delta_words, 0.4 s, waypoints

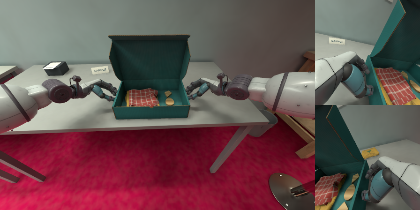R 179 422 561, -73 67 7, 10 0 100, 43, tips 21 26 153, 30 89 154, 6 90 154. L -244 421 548, 73 67 11, 14 1 -99, 42, tips 21 -27 153, 30 -89 154, 6 -89 154. Base. Head -5 42. Camera 491, 0 67 74, 100 0 0

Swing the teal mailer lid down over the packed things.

R left 23 away 6 ccw 1 open 1t505500500 L left 19 near 1 ccw 1 open 1t504501500i500500500m500500500 B500500500 E499499
